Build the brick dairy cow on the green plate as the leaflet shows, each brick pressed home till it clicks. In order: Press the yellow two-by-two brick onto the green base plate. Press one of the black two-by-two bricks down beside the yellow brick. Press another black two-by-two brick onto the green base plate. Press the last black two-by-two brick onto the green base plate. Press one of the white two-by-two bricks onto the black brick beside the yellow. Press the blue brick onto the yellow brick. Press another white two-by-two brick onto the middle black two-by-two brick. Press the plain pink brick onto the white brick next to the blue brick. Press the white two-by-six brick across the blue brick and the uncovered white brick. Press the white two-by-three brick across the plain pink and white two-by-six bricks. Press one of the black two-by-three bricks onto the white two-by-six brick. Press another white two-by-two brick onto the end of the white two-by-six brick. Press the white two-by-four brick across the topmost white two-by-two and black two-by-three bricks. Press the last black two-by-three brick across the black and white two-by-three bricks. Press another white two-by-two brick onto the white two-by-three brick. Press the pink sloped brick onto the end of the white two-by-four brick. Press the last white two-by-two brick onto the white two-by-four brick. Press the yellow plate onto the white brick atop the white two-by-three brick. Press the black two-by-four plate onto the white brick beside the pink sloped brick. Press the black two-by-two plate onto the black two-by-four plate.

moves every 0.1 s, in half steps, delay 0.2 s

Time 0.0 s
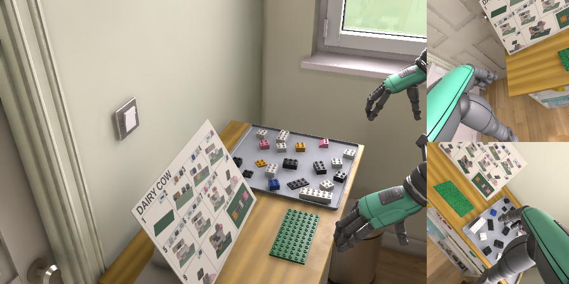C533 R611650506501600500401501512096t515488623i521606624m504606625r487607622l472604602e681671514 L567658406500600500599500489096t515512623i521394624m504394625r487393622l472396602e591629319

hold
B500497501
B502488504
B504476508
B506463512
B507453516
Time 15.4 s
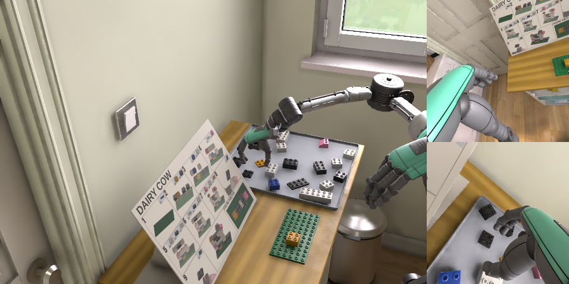C533 R523710548501600499409501540057t515511624i524582625m506582625r490541566l479539560e626663566 L581640417500600500600500502096t515512623i521394624m504394625r487393622l472396602e611630340

R452514548
R471520528
R488514509
hold
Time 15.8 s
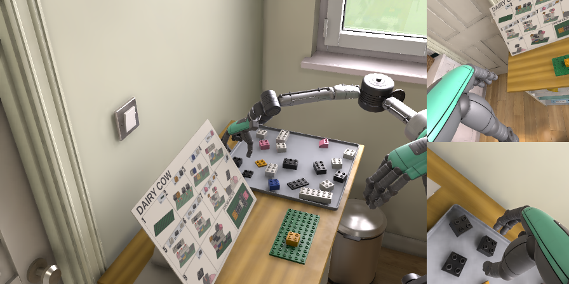C533 R510712562501600500409501540057t515511624i524583625m506582625r490541566l479539560e618661562 L581640417500600500600500502096t515512623i521394624m504394625r487393622l472396602e611630340

hold
hold
R502514500502500500500t500503500i500497500m500498500
R504530501t500506500i500495500m500495500e503496503
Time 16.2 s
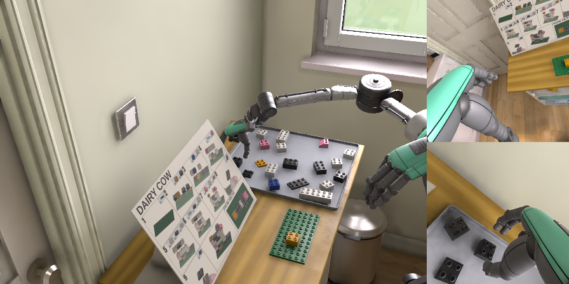C533 R509714563500600500409500540057t515511624i524582625m506582625r490541566l479539560e616661561 L581640417500600500600500502096t515512623i521394624m504394625r487393622l472396602e611630340

R506536501i500495500e501496502 L500500500
R502526500t500505500i500495500m500496500e500496500
R502516500t500504500i500495500m500496500e498500501
Rt500504500i500495500m500496500e500498500
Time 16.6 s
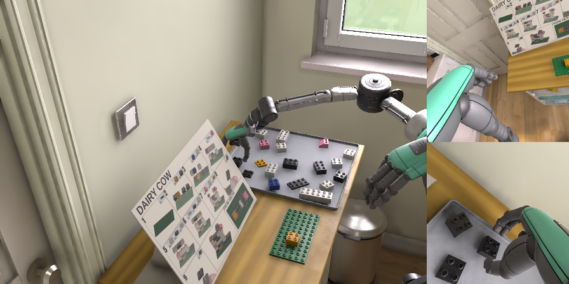C533 R509719564500600501409500540048t515515624i524578625m506578625r490541566l479539560e617661561 L581640417500600500600500502096t515512623i521394624m504394625r487393622l472396602e611629340

Rt500504500i500496500m500496500
Rt500504500i500496500m500496500
R500500498t500504500i500496500m500496500
R500498498t500504500i500496500m500496500
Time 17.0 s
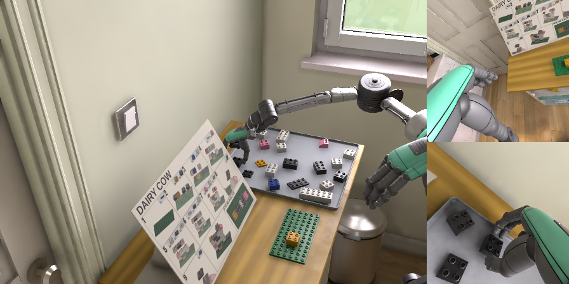C533 R509721564500600501409500540037t515520624i524572625m506573625r490541566l479539560e616661561 L581640417500600500600500502096t515512623i521394624m504394625r487393622l472396602e611630340

R500482500t500504500i500496500m500496500
R505462497t500499500i500498500m500496500
R527448482t500502500m500501500
R550448460t501507498i499498499m500499499r500500499l500500499
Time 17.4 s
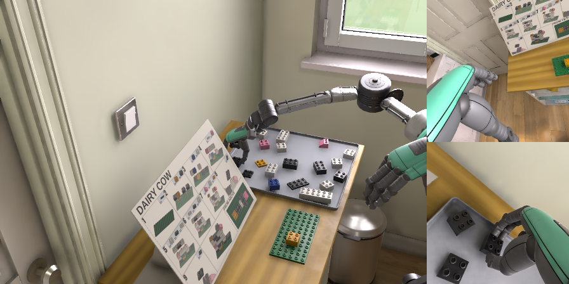C533 R509720564500600501409500540030t515524625i524568625m506568625r490541566l479539560e616661561 L581640417500600500600500502096t515512623i521394624m504394625r487393622l472396602e611630340

R569460440t501512497i499496499m500498499r500500497l501500497
R575474425t501512498i499495499m500495499
R572488412r500500497l501501497
R561494403i499493498r500500497l501500497
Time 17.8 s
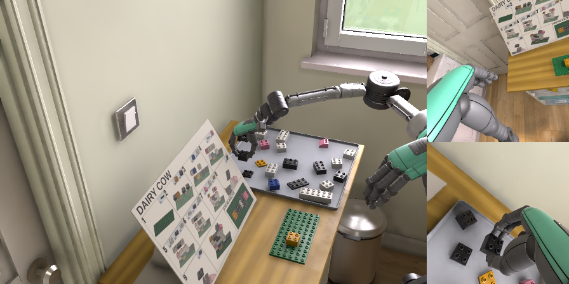C533 R518710557500600501409499540028t515525624i524568625m506568625r490541564l479539558e624660565 L581640417500600500600500502096t515512623i521394624m504394625r487393622l472396602e611630340

R551498395l500500498
R540498390r500500497l500500498
R529496386e466474486
R521496384499498498500i500495499r500501497l500501498e454468479
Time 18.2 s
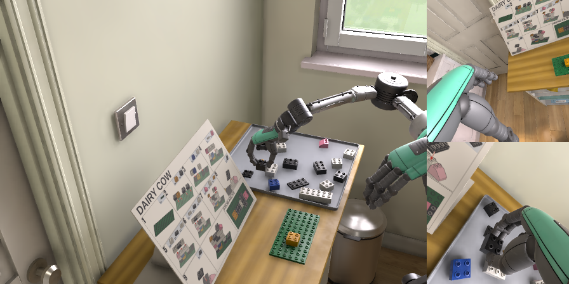C533 R531708538500600501409499541027t515525625i523567625m507568625r490541561l479539555e630662567 L581640417500600500600500502096t515512623i521394624m504394625r487393622l472396602e611630340

R513498382e443460470
R507496382e433456460
R505496382r499501499l500501499
R505496382
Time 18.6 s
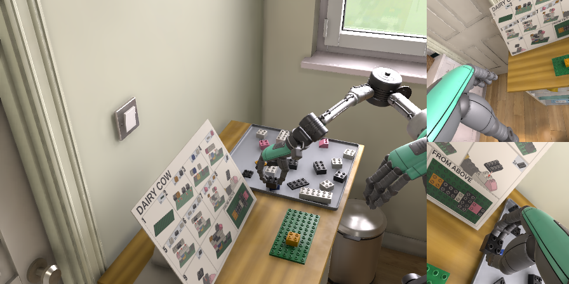C533 R535708515500600501408500540027t515525625i524567625m507568625r491541558l479540553e622656563 L581640417500600500600500502096t515512623i521394624m504394625r487393622l472396602e611630340

R505496382
R504496384t500511497r500501499l500501499e430466428
R509502383e431482426
R512510388e437488426
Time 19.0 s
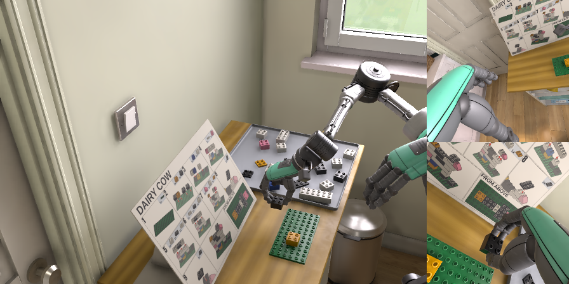C533 R536707491501600501408500540027t515525625i524567625m507568625r490542557l478541552e607646551 L581640417500600500600500502096t515512623i521394624m504394625r487393622l472396602e611630340

R515526401498498500500e446494430
R516540422
R511546453
R505542481
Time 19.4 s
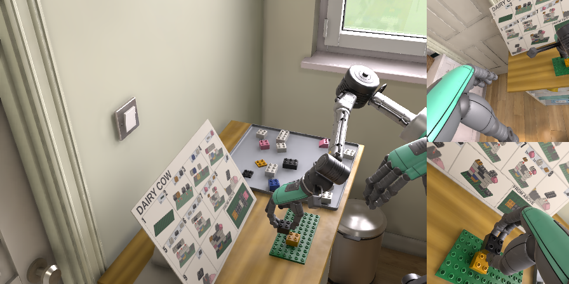C533 R538710468501600501408500540027t515525624i524567625m507568625r490543556l478542551e594643536 L581640417500600500600500502096t515512623i521394624m504394625r487393622l472396602e611630340

R500526498
hold
hold
R502500500
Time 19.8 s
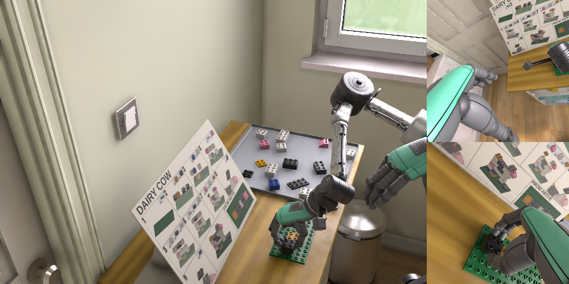C533 R539718462501600500408501540027t515525624i524567625m507568625r490543556l478542551e589645530 L581640417500600500600500502096t515512623i521394624m504394625r487393622l472396602e611630340

R502500500t502510498m499495498
R507500506501504502500
R512502511503508503500
R510504509
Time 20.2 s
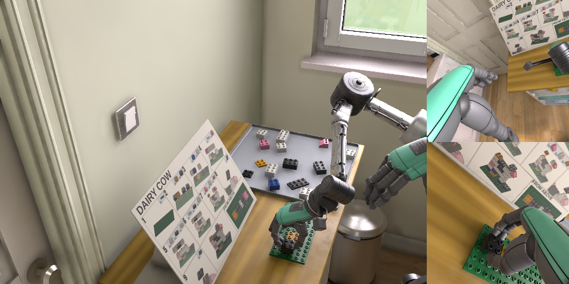C533 R539718462501600500408500540027t515525624i524567625m506568625r490543556l478542551e589645530 L581640417500600500600500502096t515512623i521394624m504394625r487393622l472396602e611630340

R503506503502502500500
R500508500
R500508500e496510501
R500506500
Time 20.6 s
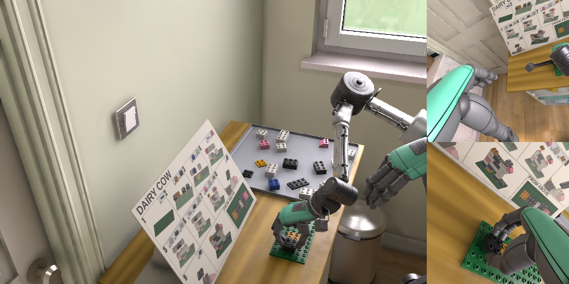C533 R541719464499600502410499543027t516525624i524567625m506567625r490543556l478542551e589645530 L581640417500600500600500502096t515512623i521394624m504394625r487393622l472396602e611630340

hold
hold
hold
R500510500t500513497i499493499m500494498
R500518500t501521493i498489497m500490496
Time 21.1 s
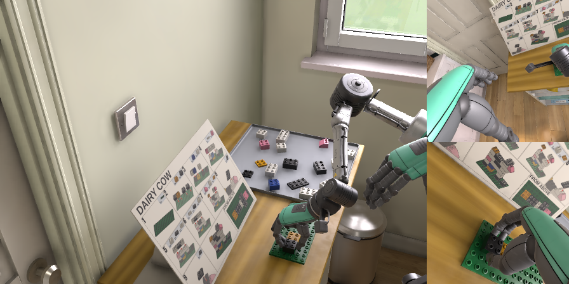C533 R541720464499600502409498542027t515525624i524567625m506568625r490543556l478542551e589646530 L581640417500600500600500502096t515512623i521394624m504394625r487393622l472396602e611629340

R502524500t502524492i498488497m500489496e492518498
R501526502t503525492i499487496m500488496e492520498
R501522502e494518501
Rm499489497e496510499
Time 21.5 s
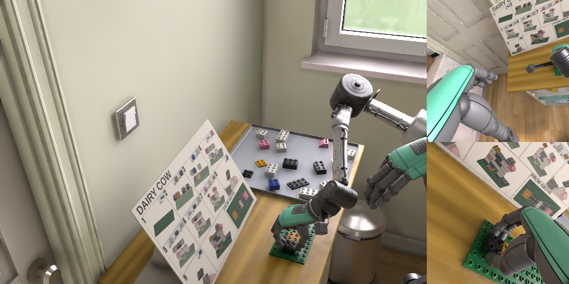C533 R541721464499600502410498543026t514526624i523567625m506567624r490543556l478542551e588647530 L582640417500600500600500502096t515512623i521394624m504394625r487393622l472396602e611630340

hold
hold
R500512502t502519495i498491498m500492498
R501504502t501507498i499497499m500497499
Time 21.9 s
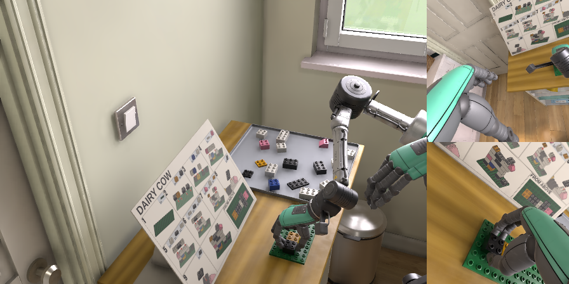C533 R541721464498600502410498543026t515526624i524566625m506567624r490543556l478542551e588648531 L582640417500600500600500502096t515512623i521394624m504394625r487393622l472396602e611630340

R502502500t500499500i501500500m500501500
R502500500t500499500i501501500
R502486500t500498500i500502500m500502500
R499468506t500498500i500502500m500502500
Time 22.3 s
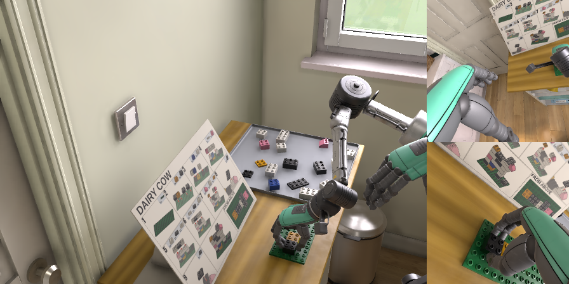C533 R541721464499600502410498543028t515525624i524568625m506568624r490543556l478542551e588648531 L581640417500600500600500502096t515512623i521394624m504394625r487393622l472396602e611630340

R490454526500496500500t500495500i500506500m500505500r500499501l500499501
R481454553500492500500t500490500i500511500m500511500r500497503l500500503
R479466583500484500500t500490500i499511500m500511500r500498506l500499504
R482480603500474500500r500500505l501497504e570528594
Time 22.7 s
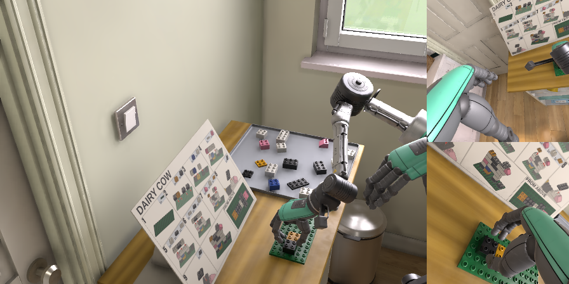C533 R540716466499600502409499542035t515521624i524571625m506571624r490542556l478542551e591645533 L581640417500600500600500502096t515512623i521394624m504394625r487393622l472396602e611630340

R487490610500468500500m500503500r500500503l501498505
R493494609500464500500m500501501r500500502
R497494608500462500500r500500502
R499494609500462500500r500500502l500500502
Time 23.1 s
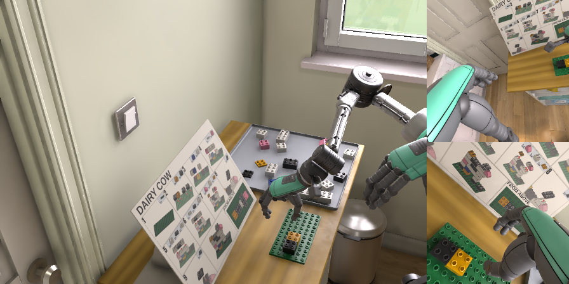C533 R537711484500600502404499527055t514512624i524582625m506582625r490541562l478539557e604649550 L581640417500600500600500502096t515512623i521394624m504394625r487393622l472396602e611630340

R497494608500462500500r500500502
R494494607500462500500r500500502
R488494606500460500500
R479496606502460499500
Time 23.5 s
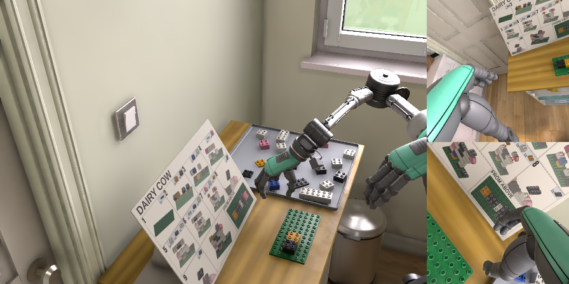C533 R536709506499600501400499500056t515511624i523582625m506582625r490540565l478539560e624660564 L581640417500600500600500502096t515512623i521394624m504394625r487393622l472396602e611630340

R468494601502460500500
R455494594502460500500
R439494584500462500500
R426496573500462498500e431474478
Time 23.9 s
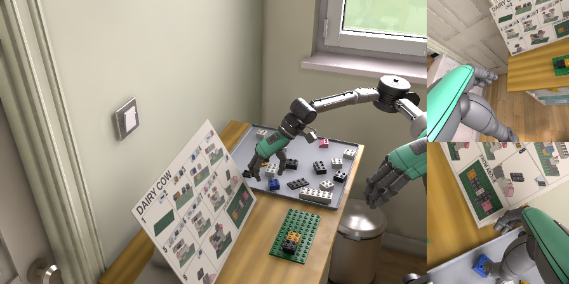C533 R532708527500600500404500473056t515511624i523582625m506582625r490540566l478539560e633666568 L581640417500600500600500502096t515512623i521394624m504394625r487393622l472396602e611630340

R413500558500462500500
R405508546500464500500
R406514534501472502500
R418522524501482502500
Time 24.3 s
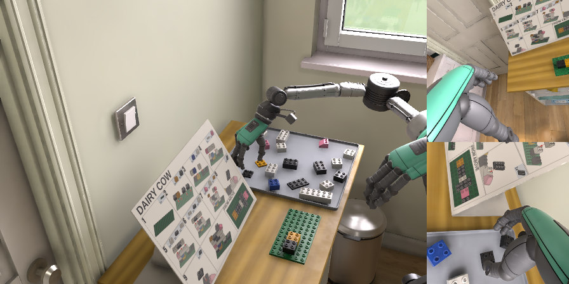C533 R518708543501600500414501449056t515511624i523582625m506582625r490540566l478539560e620661563 L581640417500600500600500502096t515512623i521394624m504394625r487393622l472396602e611630340

R443528514501492502500
R470528507
R488518506
hold
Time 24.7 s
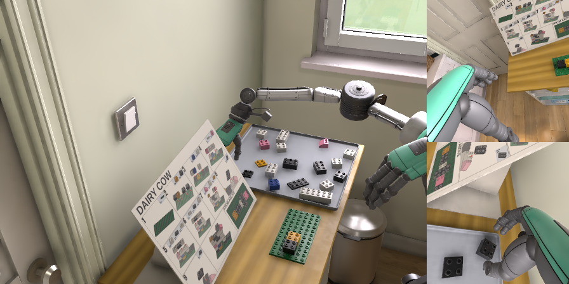C533 R501712548501600500423500436056t515511624i523582625m506582625r490540566l478539560e600662550 L581640417500600500600500502096t515512623i521394624m504394625r487393622l472396602e611630340

hold
R502500500500500500500
R502502500t500503501i500497501m500497500
R501514502t500506501i500495501m500495500
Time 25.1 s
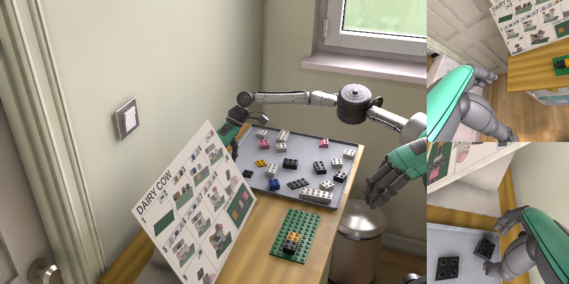C533 R500714548500600500423500437056t515511624i523582625m506582625r490540566l478539560e598663549 L581640417500600500600500502096t515512623i521394624m504394625r487393622l472396602e611630340

R501526502502500500500i500495500m500495500
R501530502t500504500i500494500m500495500
R500524502t500504500i500494500m500495500
R500514500t500504500i500494500m500495500
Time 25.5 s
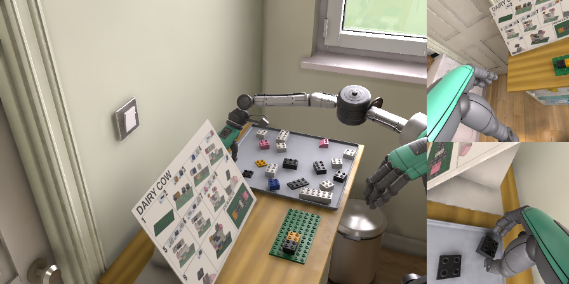C533 R500718549500600501423501437045t515517625i523577626m506577626r490540566l478539560e598664549 L581640417500600500600500502096t515512623i521394624m504394625r487393622l472396602e611630340

Rt500505500i500493500m500495500
Rt500505500i500493500m500495500
Rt500505500i500493500m500495500
Rt500502500m500495500
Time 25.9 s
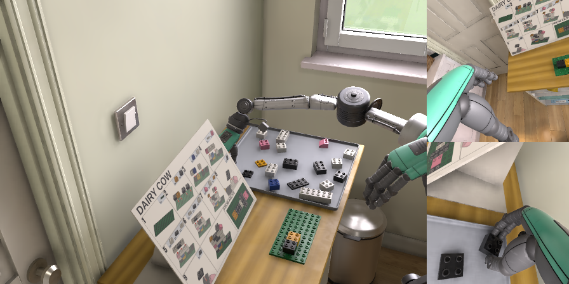C533 R500721549500600501423501436033t515522625i523568626m506571626r490540566l478539560e598666549 L581640417500600500600500502096t515512623i521394624m504394625r487393622l472396602e611630340

R500496500t500500499i500499499m500495499
R500480500t501504499i500496499m500499499
R506464499t501509498i500495499m500499499r500500499l501500499
R531450497500506500500t501514498i499493499m500497499r500500497l501500497
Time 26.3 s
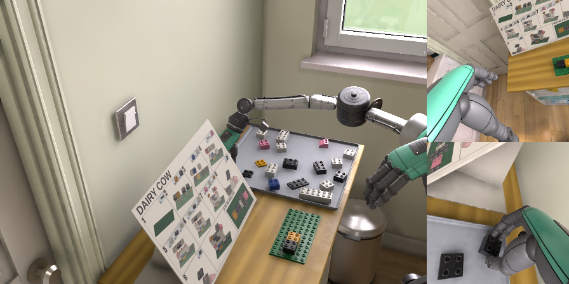C533 R500720549500600501423501437029t514521625i524565626m506566625r490540566l478539560e598665549 L581640417500600500600500502096t515512623i521394624m504394625r487393622l472396602e611630340

R563450494500514500500t501515497i499492498m500495498
R584462485500524500500i498491497r500500497l501500497
R593478472500534500500t502513497m500494498r500500497l501500497
R587492454499538498500r500500497
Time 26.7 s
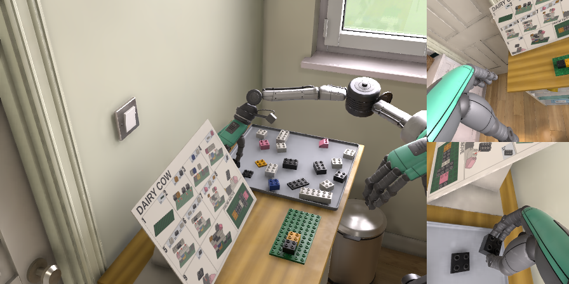C533 R508711548500600501419501442027t514524624i524565626m506567625r490540563l479539557e606661555 L581640417500600500600500502096t515512623i521394624m504394625r487393622l472396602e611630340

R577496442498540500500r500500497l500500498
R567500431499540498500
R560500426499540498500t502514497i499492498r500501497l500500498
R552502420500540498500
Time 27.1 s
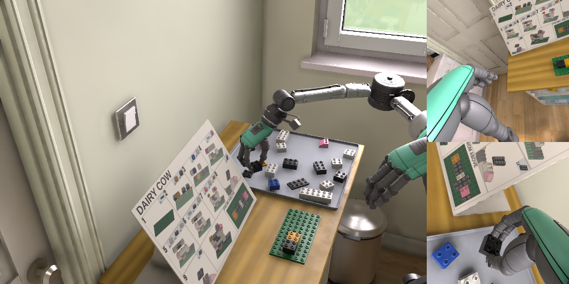C533 R525709539500600501406500466027t514523624i524565626m506566625r490540559l479539554e628662566 L581640417500600500600500502096t515512623i521394624m504394625r487393622l472396602e611630340

R542502415500540500500
R535500412498540500500m500495499r499501499l500501499
R531500409498540500500
R531500409499540498500
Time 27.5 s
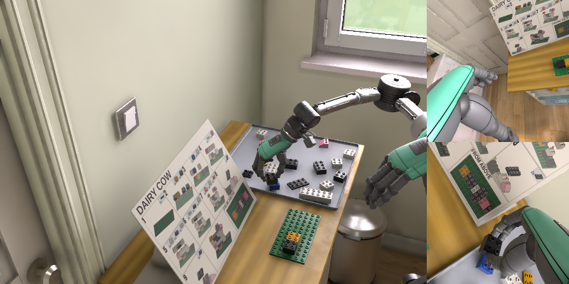C533 R535709522500600501400500493027t514523624i524565626m506566625r490541557l479539552e633665568 L581640417500600500600500502096t515512623i521394624m504394625r487393622l472396602e611630340

R531500409499540498500r500501499l500501499
R534502407498540500500
R536506408500538500500e425446450
R541516413500532500500
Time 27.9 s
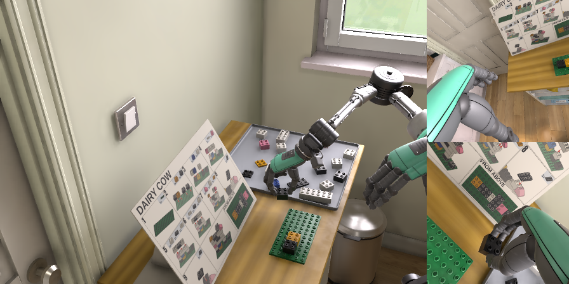C533 R541710504501600500402500521027t514523624i524565626m507566625r490542556l478541551e625656564 L581640417500600500600500502096t515512623i521394624m504394625r487393622l472396602e611630340

R542526424498524500500
R530532451498514500500
R516534477
R503524495
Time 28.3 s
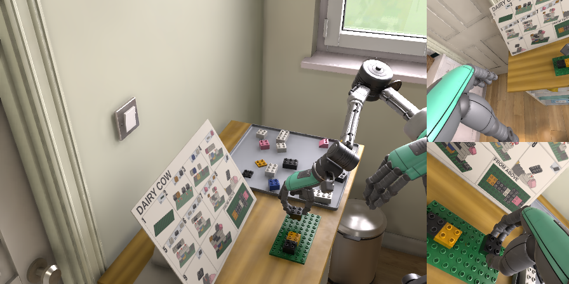C533 R549714487500600501408500540027t515523624i524565626m507566625r490542556l478541551e611647554 L581640417500600500600500502096t515512623i521394624m504394625r487393622l472396602e611630340

hold
hold
hold
R502498500500508500500
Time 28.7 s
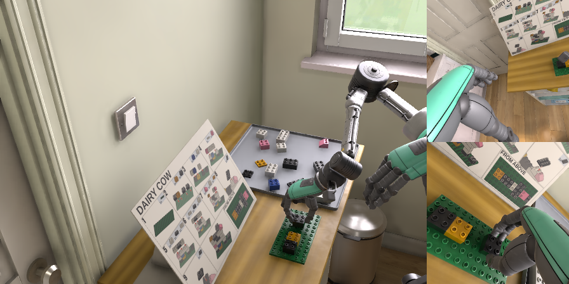C533 R550718486500600500409500541027t515523624i524565626m507566625r490542556l478541551e607646551 L581640417500600500600500502096t515512623i521394624m504394625r487393622l472396602e611630340

R504502501501514502500
R504504501
R502506500500504500500
R502508500
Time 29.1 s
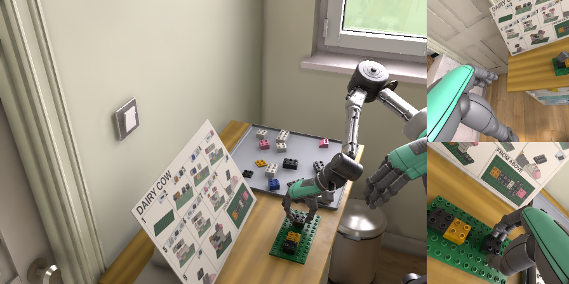C533 R551718486499600501411499546027t515523624i524565626m507566625r490542556l478541551e606646550 L581640417500600500600500502096t515512623i521394624m504394625r487393622l472396602e611630340

R502510500
hold
R500502500
hold
